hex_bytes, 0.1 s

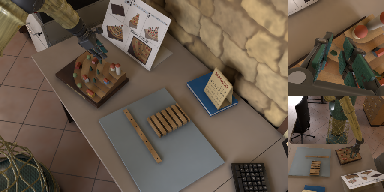R -219 1079 1051, 43 90 7, 2 6 -100, 24. Base. Camera 1217, 0 81 59, 100 0 0

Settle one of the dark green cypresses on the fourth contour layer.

7F282A82486D803836C9D800800800
